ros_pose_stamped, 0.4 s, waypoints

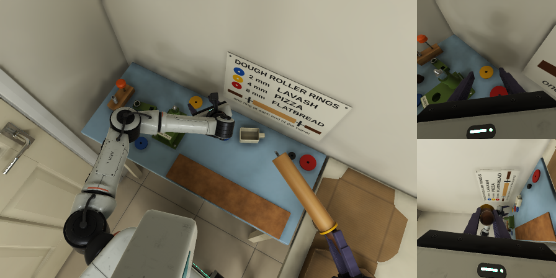R 446 -257 232, 53 84 14, -5 19 -98, 33. L 599 354 69, 34 66 -67, 89 -46 -1, 75. Base. Camera 189 -10 1130, 28 22 -94, 62 -78 0
right_pose: {position: {x: 0.4463, y: -0.2568, z: 0.2318}, orientation: {x: -0.617, y: 0.227, z: -0.154, w: 0.738}}
right_gripper: {position: 0.0328}
left_pose: {position: {x: 0.5989, y: 0.3545, z: 0.0689}, orientation: {x: -0.781, y: -0.475, z: -0.345, w: 0.214}}
left_gripper: {position: 0.0750}
base: {forward: 0.0000, left: 0.0000, turn_left: 0.000}

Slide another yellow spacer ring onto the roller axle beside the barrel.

right_pose: {position: {x: 0.4452, y: -0.2565, z: 0.2346}, orientation: {x: -0.611, y: 0.226, z: -0.154, w: 0.743}}
right_gripper: {position: 0.0000}
left_pose: {position: {x: 0.6143, y: 0.3937, z: 0.0169}, orientation: {x: -0.772, y: -0.487, z: -0.347, w: 0.215}}
base: {forward: -0.0004, left: -0.0003, turn_left: 0.000}
